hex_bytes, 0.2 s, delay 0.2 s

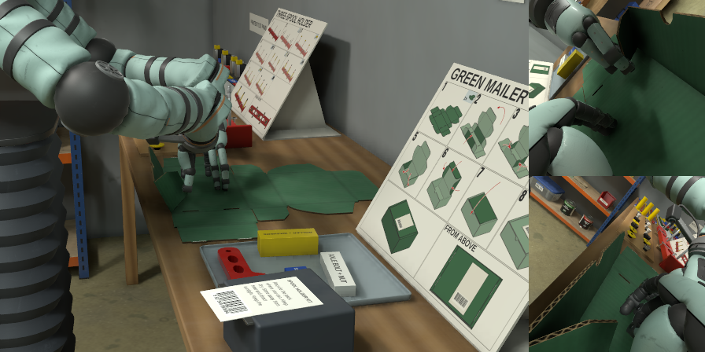R -138 417 1329, -11 99 11, -12 -12 99, 29, tips 13 11 91, 14 68 91, 5 36 62. L -92 433 1429, 2 100 -3, -28 3 96, 81, tips 13 8 103, 18 -89 104, 4 -90 106. Base. Camera 446, 0 29 96, 100 0 0

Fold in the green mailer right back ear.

65067B7B97FD79999AA668008008008008008008008008008008008008008008000008008008008008008007F18007F7800800800
